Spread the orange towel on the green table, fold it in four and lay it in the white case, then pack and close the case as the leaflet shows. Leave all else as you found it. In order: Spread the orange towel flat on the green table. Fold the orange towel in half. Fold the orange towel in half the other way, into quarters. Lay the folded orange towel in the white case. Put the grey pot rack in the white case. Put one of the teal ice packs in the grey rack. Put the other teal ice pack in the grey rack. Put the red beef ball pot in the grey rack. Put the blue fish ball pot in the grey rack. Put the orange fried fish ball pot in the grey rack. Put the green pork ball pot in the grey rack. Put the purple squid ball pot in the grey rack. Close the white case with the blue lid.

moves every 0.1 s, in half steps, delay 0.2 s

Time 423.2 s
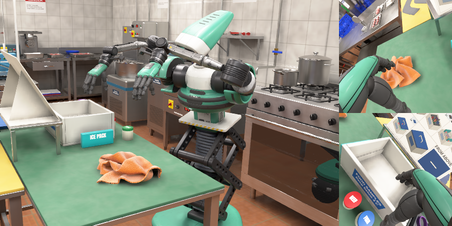C514 R408593705500600499440499420096t515488623i521606624m504606625r487607622l472604602e476539790 L473578614499600500559500581096t515512623i521394624m504394625r487393622l472396602e562552596

hold
R501492501e497506506 L501492501e494510500
R501476501499500501500e490506515 L503474503499500501500e487518501
R501458501e485494519 L501456504e483516508
R503446503e484480518 L501446504e481506515
R503448503e483472513 L503448503e481504518
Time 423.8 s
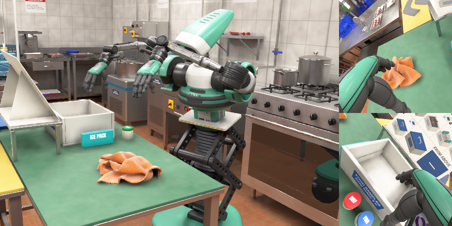C514 R408589705499600499440498420096t515488623i521606624m504606625r487607622l472604602e475541791 L473574614499600500559501581096t515512623i521394624m504394625r487393622l472396602e561554596

R500452500e484468509 L499452499e482502519
R497462497e484466506 L497464497e484504521
R497478497501500499500e486466505 L497482497e488514519
R499494499 L497496497501500499500e488522514
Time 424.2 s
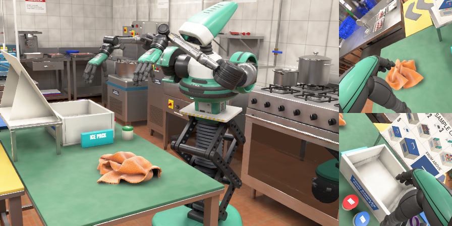C514 R408578705499600498440498420096t515488623i521606624m504606625r487607622l472604602e472535794 L474563615499600500559501581096t515512623i521394624m504394625r487393622l472396602e557554600

L499504499e494518505
Le496510501
L500496500
hold
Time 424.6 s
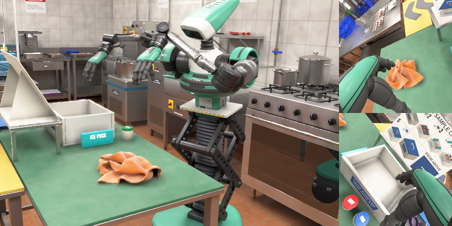C514 R408577705500600499440499420096t515488623i521606624m504606625r487607622l472604602e470531795 L473562614500600501559500581096t515512623i521394624m504394625r487393622l472396602e555558603

hold
Li501500500r500505501
Lm501500500r500528499l501515506
Li502500500m502500500r501560477l505546502
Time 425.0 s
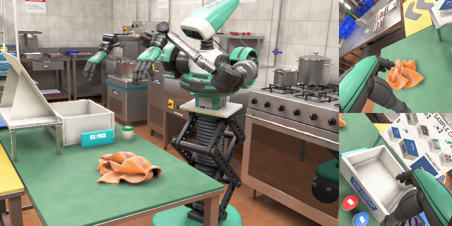C514 R408577705500600499440499420096t515488623i521606624m504606625r487607622l472604602e470531795 L473562614499600500559500581096t515512623i521394624m504394625r487393622l472396602e555558603

Lr502559452l507563477
Lr505534448l506547454
Ll504519458
Ll500500480
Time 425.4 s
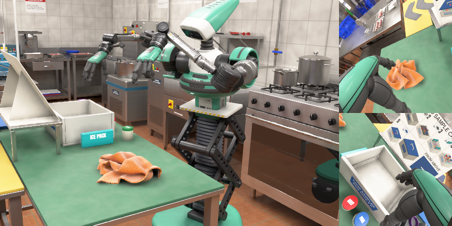C514 R408577705500600499440499420096t515488623i521606624m504606625r487607622l472604602e470531795 L473562614499600500559500581096t515512623i523394624m506394625r490458588l477454594e555558603

Lr500499497l501500496
Ll501499497
Ri501500500r500495501 Ll501500498
Rm501500500r500472499l501485506 Ll500499498
Ri502500500m502500500r501440477l505454502 Ll500500499
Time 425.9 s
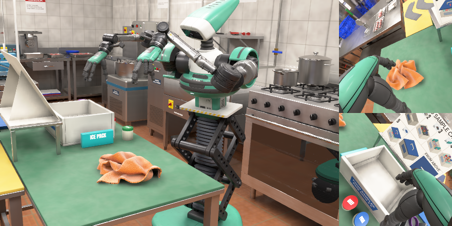C514 R408577705500600499440499420096t515488623i521606624m504606625r487607622l472604602e470531795 L473562614499600500559500581096t515512623i523394624m506394625r490460566l479461561e555558603

Rr502442452l507437477
Rr505467448l506453454
Rr503492468l504482458
Rr500499492l500499479
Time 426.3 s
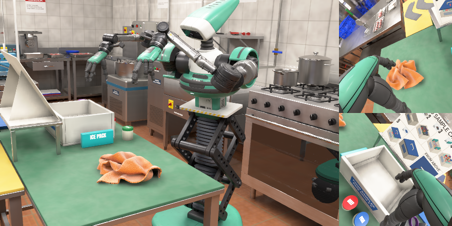C514 R408577705500600499440499420096t515488623i523605624m506606625r490542587l477546594e470531795 L473562614499600500559500581096t515512623i523394624m506394625r490460566l479461560e555558603

R500500500r500500498l501500496
Rr499500498l501500497 B501501499
B504507495
Rl500501498 B510515489
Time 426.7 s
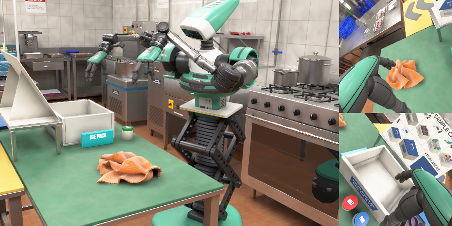C514 R408577705500600499440499420096t515488623i523606624m506606625r490540569l479538562e470531795 L473562614499600500559500581096t515512623i523394624m506394625r490460566l479461560e555558603

B517525482
B523533476
B528541471
B532547466
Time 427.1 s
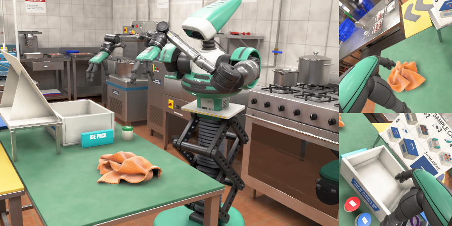C514 R410577703500600499437499422096t515488623i523606624m506606625r490540567l479539560e475531791 L472562610500600500562500578096t515512623i523394624m506394625r490460566l479461560e554558597

B535551462
B538554459
B539556458
B540557458
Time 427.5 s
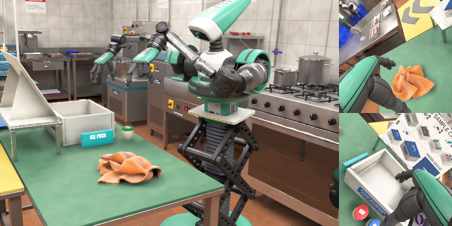C514 R418577694499600499429499429096t515488623i523606624m506606625r490540567l479539560e490531776 L470562595499600500570500571096t515512623i523394624m506394625r490460566l479461560e550558575

B539555459
B537552461
B533548464
B529543468
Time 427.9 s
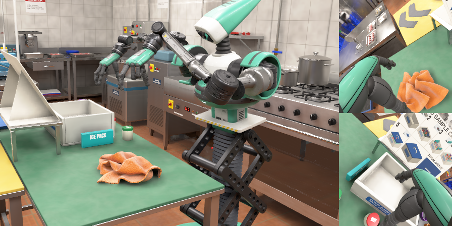C514 R426576682499600499421499438096t515488623i523606624m506606625r490540567l479539560e507531755 L466562577499600501578500562096t515512623i523394624m506394625r490460566l479461560e542558549

B525537473
B520529479
B513520485
B507511492
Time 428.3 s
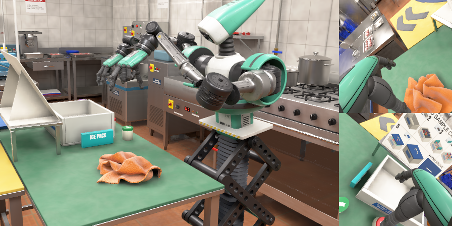C514 R431576673499600499416499446096t515488623i523606624m506606625r490540567l479539560e519531738 L461562566500600501583500555096t515512623i523394624m506394625r490460566l479461560e534558529

hold
hold
hold
hold
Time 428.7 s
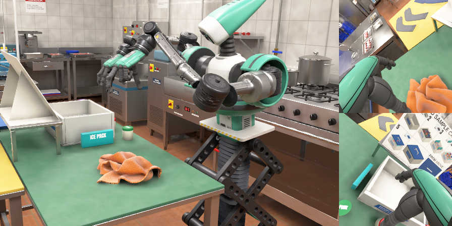C514 R431577672499600499415499447096t515488623i523606624m506606625r490540567l479539560e522531733 L459562563500600501585500553096t515512623i523394624m506394625r490460566l479461560e531558523

hold
R502502493500496500500t500503501i500494501m500497500 L503504497500504500500t500497501i501506501m500503500
R505506487500490500500t500508501i500489501m500492500 L506508500500508500500t500492501i501511501m500508500e513496485
R509512478500482500500t500512501i501486501m500488500 L510514499500516500500t500488501i500514501m500512500e524492473
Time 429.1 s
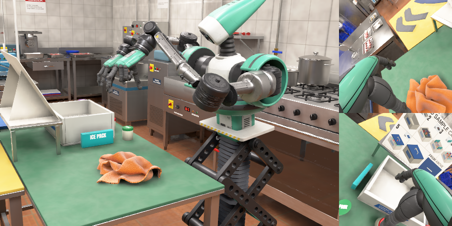C514 R431577672499600499415499447096t515488623i523605624m506606625r490540567l479539560e522531733 L459562563500600501585500553096t515512623i523395624m506394625r490460566l479461560e531558523

R513518467500474500500t500512500i501488500m500488500 L514520495500524500500t500488500i500512500m500512500e534494463
R516524455500468500500t500511500i500489500m500488500 L520528492500532500500t500489500i500511500m500512500e541502459
R517526451500464500500t500512500i500489500m500488500 L522532491500536500500t500488500i500511500m500512500e544514462
R519526450500462500500t500507500i500495500m501488500 L523534492501536499500t500493500i500505500m500512500
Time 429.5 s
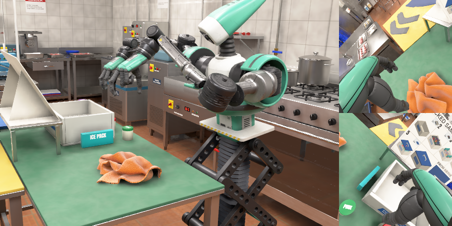C514 R433580666499600499424499435075t515501624i524589626m506593625r490540567l479539560e519533733 L462566563499600500591500541075t515499624i524411626m506407625r490460566l479461560e535557518

R519528450499460499500t500505500i500496500m501495500 L521534494501536499500t500495500i500504500m500505500
R518528448499460499500t500504500i500498500m500496500 L521534494500538500500t500496500i500502500m500504500
R516528450500462500500t499500500i500499500m500499500 L521534494500538500500t499500500i500501500m501500500
R519528450500462500500t500507500i500497500m500495500r500501499l500500499 L523534492501536499500t500493500i500503500m500504500r500500499l500500499e539538483
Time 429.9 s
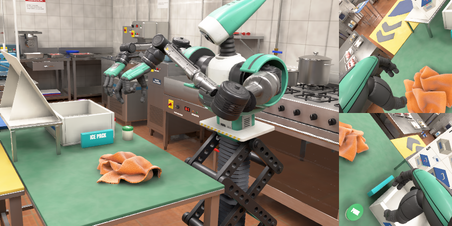C514 R437586655500600499445499416056t515510624i524581626m507581625r490540567l479539560e512538733 L466573561500600500599500515056t515490624i524419626m506419625r490460566l479461560e544561511

R519528450500462500500t500502500i500499500m500499500l501500500 L523534492501536499500t500498500i500501500m500501500r499500500l500499500e539540486
R519526450500460500500t501505500i500497500m500497500 L521534494501536501500t500495500i500503500m500503500r500500499l500500499e539532486
R519528450500460500500t500499500i500501500m500502500 L521534494501536501500t500501500i500499500m500499500r500500501l500500501
R518528448499462499500t500499500m500501500 L523534492501538499500
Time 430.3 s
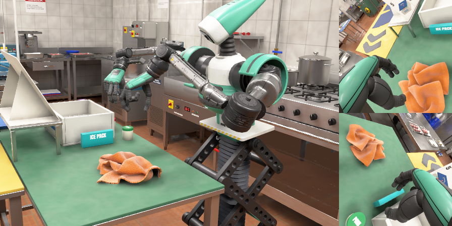C514 R441592645500600500471500404049t515515624i524579626m506578625r490540566l479539559e503542731 L471580560500600500599500488049t515485624i524421626m506421625r490460566l479461559e552569507

R516526450499462499500t500499500 L522534491501538499500t500501500
R517526451500462500500 L520534492500536500500
R517526451499462501500 L521534494500536500500r500500499
R518528448499462501500 L523534495500538500500
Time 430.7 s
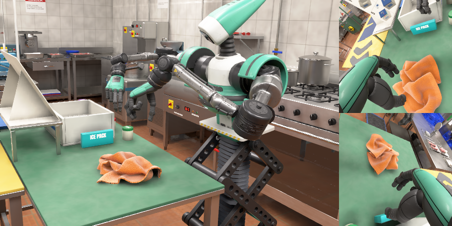C514 R445598634501600500499500400050t515514624i524579626m506579625r490540566l479539560e491549727 L475588558500600501592500462050t515486624i524421626m506421625r490460567l479461560e560574505

R518528448500462500500 L523534492500538500500
R519526450500462500500 L523534492500536500500
R517526451500462500500 L522534491500536500500
R519528450500462500500 L521532494501538499500
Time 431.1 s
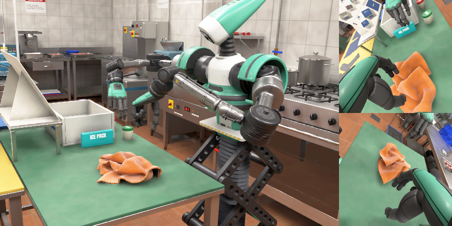C514 R448604623500600500527500404050t515514624i524579626m506579625r490541566l479539560e481557719 L480595557499600500579501438050t515486624i524421626m506421625r490460566l479461560e566578504

R518528448500460500500 L521534494501538499500
R518528448500460500500 L521538494500536500500
R516526450500462500500 L519544494500536500500
R519526450499462501500e468526437 L514552495500536500500
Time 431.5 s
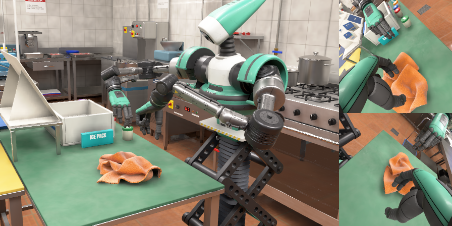C514 R452610612500600500554500416050t515514624i524579626m506579625r490541566l479539560e471566708 L484602556500600501559501419050t515486624i524421626m506421625r490460566l479461560e569581504

R519526450499462501500 L511560498500536500500
R519528450500462500500 L508564500499534499500
R517528451500462500500 L504558499500530500500
R516526455500466500500 L501544499500520500500
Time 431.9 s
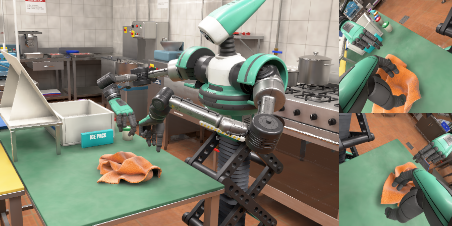C514 R456616601500600500575500434050t515514624i524579626m506579625r490541566l479539560e464572695 L487614555500600500536500407050t515486624i524421626m506421625r490460566l479461560e570585505

R513524461499470501500 L500528500500512500500
R509524475499480501500 L501512501
R506524489
R501516499500498500500
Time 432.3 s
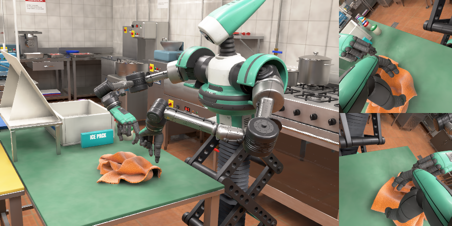C514 R459621592500600500589500454050t515514624i524579626m506579625r490541566l479539560e461577680 L487623554500600501523500403050t515486624i524421626m506421625r490460566l479461560e568588507

hold
hold
L500500500
hold
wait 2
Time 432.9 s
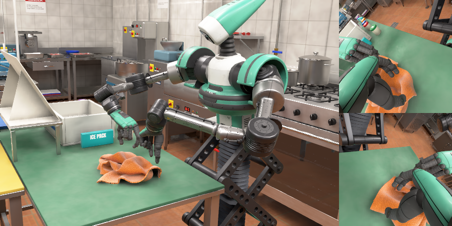C514 R459624592500600500589500455050t515514624i524579626m506579625r490541566l479539560e461579678 L487623555500600500523500403050t515486624i524421626m506421625r490460566l479461560e569588508

R501498501
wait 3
R499508501 L501508501
R497520506 L504518499
R495538510 L509538497
R495550513 L512552495
R497552508e504510504 L510554496
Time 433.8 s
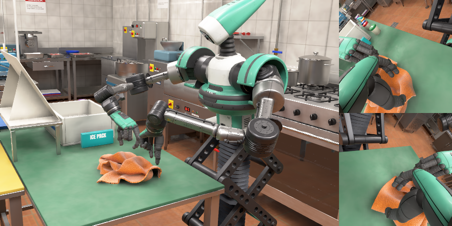C514 R459626592500600500590500455050t515514624i524579626m506579625r490541566l479539560e461580679 L488625555500600500524500403050t515486624i524421626m506421625r490460566l479461560e569589508

R498546504 L506544497e508506500
R499534501 L503534500
R500524503 L500524500
R501512501
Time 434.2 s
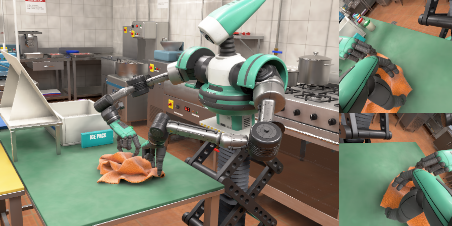C514 R458636594500600500589500455050t515514624i524579626m506579625r490541566l479539560e462582679 L489635554500600501524500403050t515486624i524421626m506421625r490460566l479461560e572591508

L500504500
Rm500501500
L500504500
hold
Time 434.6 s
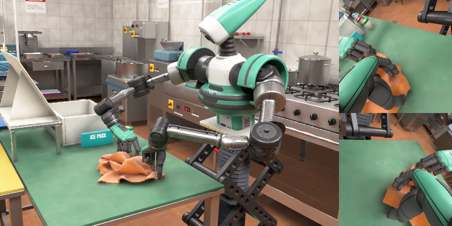C514 R458639594500600499589500455049t515514624i524579625m506578625r490541566l479539560e462583679 L489638554500600501524501403050t515486624i524421625m506421625r490460566l479461560e572592509

Rt500503500i500497500m500498501 Lt500497500i500503500m500502500
Rt500505500i500495500m500496501 Lt500495500i500505500m500505500
R499504501t500505500
R499504501t500505500i500495500m500495500 Lt500495500i500505500m500505500
Rt500504500i500495500m500495500 Lt500496500i500505500m500505500
Rt500504500i500495500m500495500 Lt500496500i500505500
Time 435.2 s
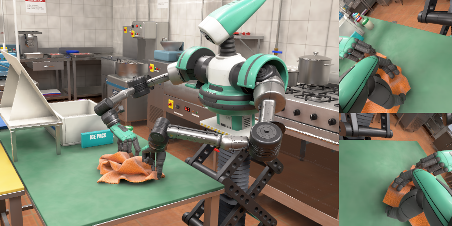C514 R458639594501600499589499455043t515518624i524576625m506576625r490541566l479539560e462583679 L489638554500600501524501403043t515482624i524424625m506425625r490460566l479461560e572592509

Rt500504500i500495500m500495500 Lt500496500i500505500m500505500
Rt500504500i500495500m500495500 Lt500496500i500505500m500504500
Rt500504500i500495500m500495500 Lt500495500i500505500m500504500
Rt500504500i500495500m500495500 Lt500495500i500505500m500504500
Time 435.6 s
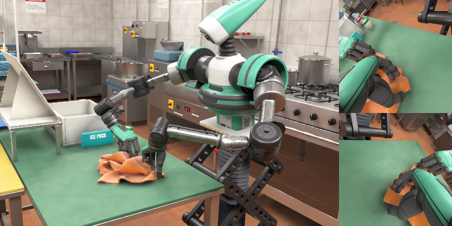C514 R458639594500600500589499455033t515523624i524571625m506570625r490541566l479539560e462583679 L489638554500600501524501403034t515478625i524429625m506430625r490460566l479461560e572592509

Rt500504500i500495500m500495500 Lt500495500i500505500m500504500
Rt500505500i500495500m500495500 Lt500495500i500505500m500504500
Rt500505500i500495500m500495500 Lt500495500i500505500m500504500
Rt499505500i500495500m500495500 Lt500495500i500506500m500504500
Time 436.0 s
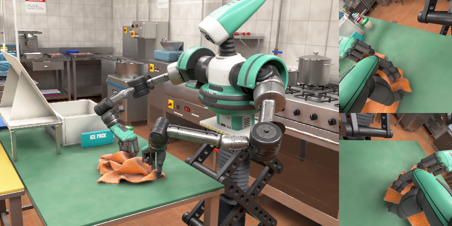C514 R458639594500600500589500455023t515527625i524565625m506565625r490541566l479539560e462583679 L489638554500600501524501403024t515473625i524434625m506435625r490460566l479461560e572592509

Rt499505500i500495500m500495500 Lt500494500i500506500m500504500
Rt500506500i500495500m500495500 Lt500494500i499506500m500505500
Rt500507499i500495500m500495500 Lt501494499i499507499m500505500
Rt500508499i500495500m500495500 Lt501493499i500507499m500505500
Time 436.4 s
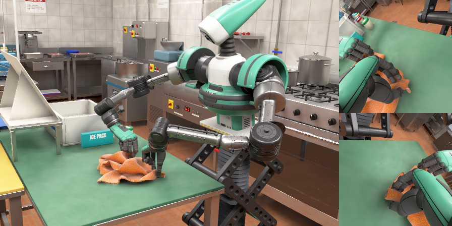C514 R458639594500600500589500455012t515532625i524560625m506559625r490541566l479539560e462583679 L489638554500600501524501403014t514469625i524439626m506439625r490460566l479461560e572592509

Rt500507499i500494500m500495500 Li500507500m500505500
Rt500505498i500498499m500499499 Lt500494500i500506500m500505500
Rt501520493i498491496m499492496r500500499l500500499 Lt500499499i499500499m500506499
Rt503533487i497485494m498486493r500500497l500500497 Li499499499m500507499
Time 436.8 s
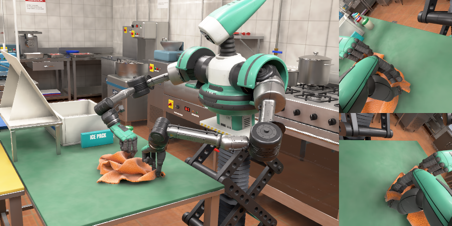C514 R458638594500600500590500455008t515533626i524556626m507556626r490541566l479539560e462583679 L489638554500600501524501403006t515465625i524445626m506444626r490460566l479461560e572592509

Rt505539482i496481492m498482491 Lm500507499
Rr500500497l501500497 Lm500507499
Rt505537482r500500497l501501498 Lt501485496i499507498m499506497r500500499l500500498
Ri494483492l501501498 Lt503472490i497513495m498511493r500500497
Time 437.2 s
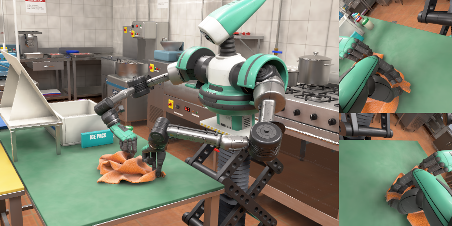C514 R458639594500600500589500455004t515535625i525554626m505554625r490540563l479539557e462583679 L489638554500600501524501403005t515467625i524446626m507448626r490460566l479461560e572592509

Rr500500497l500500498 Lt505462482i496517492m498515489l501500497
Rl500500498 Lt505464483r500500497
Rr500501497l500500498 Lr500500497l501499497
Rl500501498 Lr500500497
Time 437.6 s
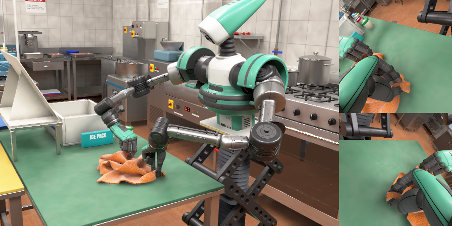C514 R458639594500600500589500455003t514536625i524554626m507554625r490540561l479540555e462583679 L490638554500600500524501403002t514465625i523447625m504449626r490460564l479461558e572592509

Rr500501498 Lr500500497l500500498
Rr500501498l500501499 Lr500500497l500500498
Rl500501499 Ll500500498
Rr499501499 Lr500499498l500499498
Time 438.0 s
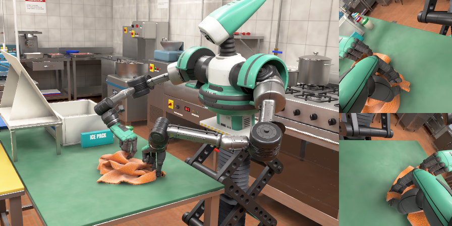C514 R458639594500600500590500455003t514536625i523554626m507554625r490541558l479541552e462583679 L490638554500600500524500403002t515465624i522447625m506449626r490460560l479460555e572592509

Rr499501499 Ll500499498
Lr499499498
R499496499 L500496500r499499499l500499499
R499486499r500501500 L500484500l500499499
R501462501500504500500 L503462497r500498499
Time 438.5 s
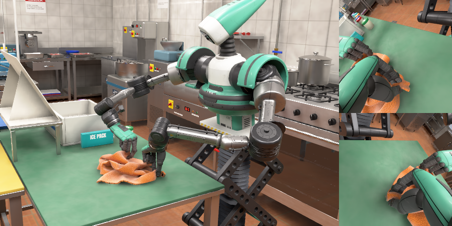C514 R458639594500600500590500455003t514536625i523554626m507554625r490542556l478542551e462583679 L490638554500600500524500403002t515465624i522447625m506449626r490459557l478459552e572592509

R505436506500508500500 L509438495500496500500
R512418516500514500500 L523418492500490500500
R520410525500522500500 L536410489500484500500
R526410531500530500500 L546410485500480500500
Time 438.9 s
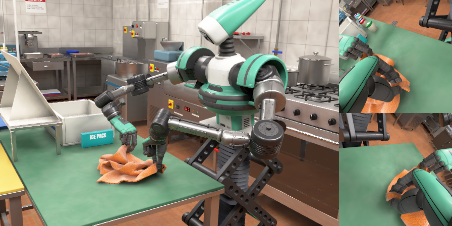C514 R459629595500600500588500452003t514536625i523554626m507554625r490543556l478542551e462581681 L491628553500600500525500403002t514464624i522447625m506449626r490457556l478458551e573590507

R530412535501536499500e515454566 L552412485500478500500
R531414537501536499500 L553414484499478499500
R533412535500534500500 L553412486500478497500
R534412534500528500500 L553410492501482499500
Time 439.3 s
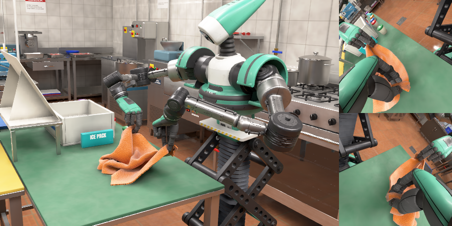C514 R464610601500600500575500433003t513536625i523554626m507554625r490543556l478542551e464573693 L501609550499600500539500408002t514464624i522447625m506448626r490457556l478458551e583582502

R534408534501524499500 L551408496500484500500
R534408534501520499500 L550408500500488500500
R536408532501516499500 L546406506501490499500
R537408531501510499500 L546406512500494497500e512460495
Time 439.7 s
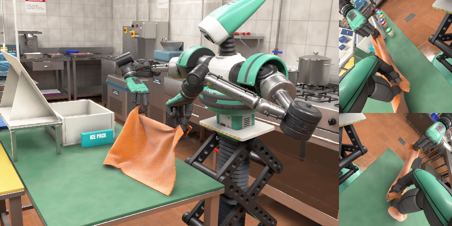C514 R471591609499600500560500420003t512536625i523554626m507555625r490543556l478542551e468564705 L512590549499600500551500414002t514464624i522447625m506448626r490457556l478458551e594572499

R537408531 L545408516500496497500e506464495
R533414530500502500500 L539416516e496472496
R526426525 L533426515
R519446518 L524446511m498520489
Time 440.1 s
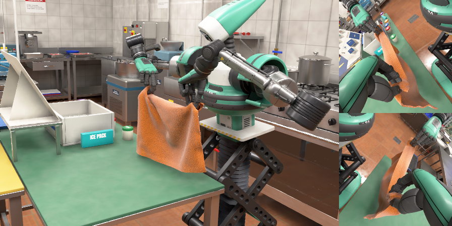C514 R480572615500600500555500416003t512537625i523554626m507556626r490543556l478542551e471558709 L521571552499600500554501416003t513464624i522447625m506446627r490457556l478458551e598564498

R511466512 L514466506
R503482506 L506482500i498517492
hold
hold
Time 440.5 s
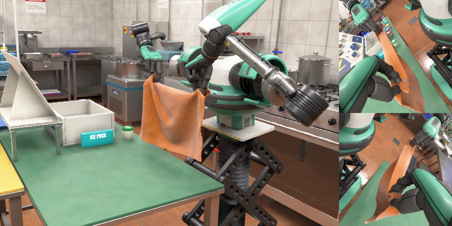C514 R484561618500600499554499416003t512537625i523554626m507556626r490543556l478542551e471555710 L526561555499600500554501416003t513464624i522447625m508445627r490457556l478458551e596561498

hold
hold
hold
hold
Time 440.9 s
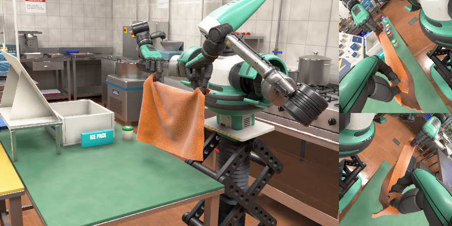C514 R484561618500600499554499416003t512537625i523554626m507556626r490543556l478542551e471555709 L526560555500600501554501416003t511464624i518447625m507445627r490457556l478458551e595560498

hold
hold
hold
hold
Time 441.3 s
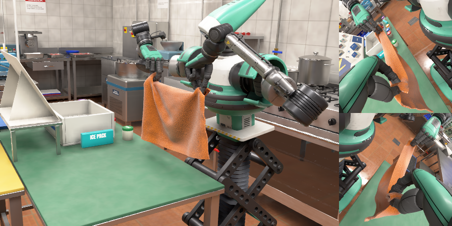C514 R484561618500600499554499416003t512537625i523554626m507556626r490543556l478542551e471555709 L526560555500600501554501416003t511464624i518447625m507445627r490457556l478458551e595560498

hold
hold
hold
hold
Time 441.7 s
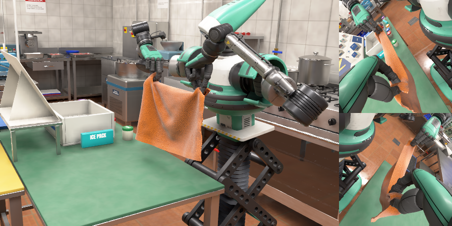C514 R484561618500600499554499416003t512537625i523554626m507556626r490543556l478542551e471555709 L526560555500600501554501416003t511464624i518447625m507445627r490457556l478458551e595560498

hold
hold
hold
hold
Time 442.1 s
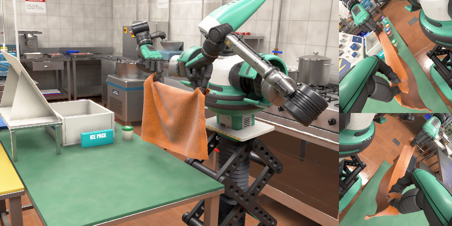C514 R484561618500600499554499416003t512537625i523554626m507556626r490543556l478542551e471555709 L526560555500600501554501416003t511464624i518447625m507445627r490457556l478458551e595560498

hold
hold
hold
hold
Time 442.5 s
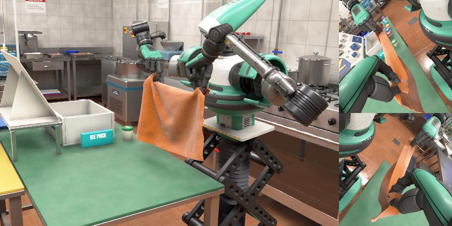C514 R484561618500600499554499416003t512537625i523554626m507556626r490543556l478542551e471555709 L526560555500600501554501416003t511464624i518447625m507445627r490457556l478458551e595560498

hold
R496512501 L500512497
R494526500 L496526496
R486546494 L488546490
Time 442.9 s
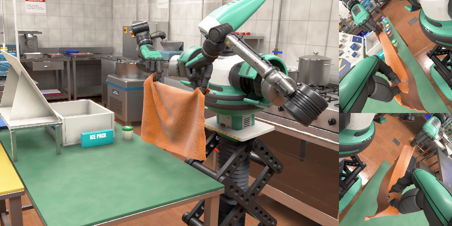C514 R484561618500600499554499416003t512537625i523554626m507556626r490543556l478542551e471555709 L526560555500600501554501416003t511464624i518447625m507445627r490457556l478458551e595560498

R472562485 L475562482
R452568471e493516493 L456568470
R434566461e480520472 L438566457
R425564455e474524464 L430566451
